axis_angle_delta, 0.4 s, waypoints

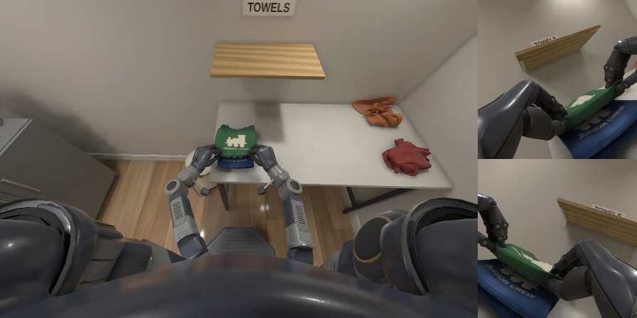R 485 -56 84, 62 48 -62, 61 19 77, 3, tips 15 35 125, 20 54 126, 3 53 126, -12 47 121, -28 49 110. L 482 91 84, 61 -50 -62, -60 21 -77, 1, tips 16 -37 125, 24 -52 126, 3 -53 126, -13 -47 122, -27 -49 110. Base. Head 0 60. Camera 99 0 695, 50 0 -87, 0 -100 0

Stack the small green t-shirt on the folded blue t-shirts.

right position: -2.7 -0.2 -2.1; rotation: -0.19 0.98 0.09 1.9; gripper: 0.0; thumb: 0.3 3.2 -1.4; index: -0.1 -2.0 -0.9; middle: 0.2 -1.1 -0.6; ring: 0.1 -0.3 -0.2; little: 0.0 0.0 0.0
left position: -2.7 -0.2 -2.0; rotation: 0.27 0.96 0.11 1.8; gripper: 0.0; thumb: 0.2 -3.2 -1.4; index: -0.5 1.7 -0.8; middle: 0.1 1.0 -0.5; ring: 0.0 0.0 0.0; little: 0.0 0.0 0.0
base: 0.0 0.0 0.0
head: -0.1 -0.1
